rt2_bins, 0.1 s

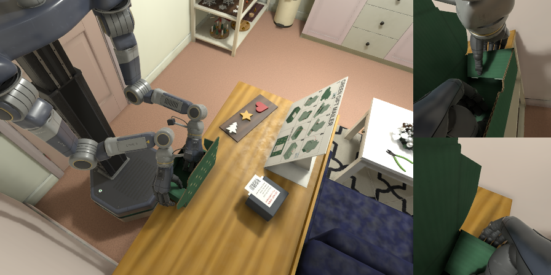R 497 -120 45, 39 -1 -92, 7 -100 5, 58, tips 14 6 124, 21 78 125, 4 78 125, -12 79 122, -28 81 109. L 454 21 17, -15 -26 -95, -61 79 -12, 10, tips 17 -37 123, 21 -63 125, 5 -61 123, -11 -62 119, -27 -67 110. Base. Camera 721 -342 933, -23 49 -84, 88 48 3

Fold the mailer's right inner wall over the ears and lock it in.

0 131 128 126 125 128 127 116 128 128 128 128 127 128 128 127 128 128 127 128 128 128 128 128 128 128 128 128 128 209 128 128 128 128 128 128 128 128 128 128 128 128 128 128 128 128 128 128
